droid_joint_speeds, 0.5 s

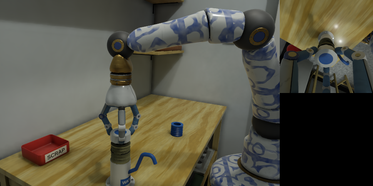R joints 125 -30 133 83 22 76 -166, 509 190 168, -1 0 -100, -99 13 0, 53, tips 0 -34 146, 27 17 146, -32 19 146. Torso joints 388. Base. Camera 320 719 428, 24 -94 -24, -97 -26 3

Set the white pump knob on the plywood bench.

[-0.04, 0.05, -0.27, 0.06, 0.04, 0.08, 0.90, 0.74, 0.000, 0.000, 0.000, 0.002, -0.001, 0.002, -0.001, 0.002, 0.002, 0.000, 0.000, 0.000, 0.000]
